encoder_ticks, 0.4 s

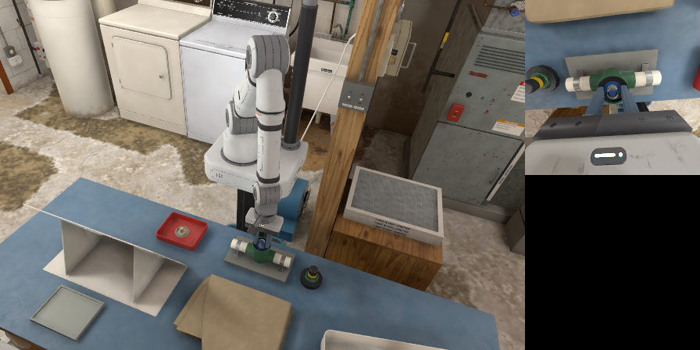R joints -34 32 137 -1 11 35, 354 198 100, 1 0 -100, 0 -100 0, 31. Torso joints 611. Base. Camera 1064 395 1013, -73 -22 -65, -35 94 7
1660,2416,3603,2036,2171,2445,31,611,0,0,2048

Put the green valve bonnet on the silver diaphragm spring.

1660,2402,3604,2036,2182,2445,31,611,0,0,2048
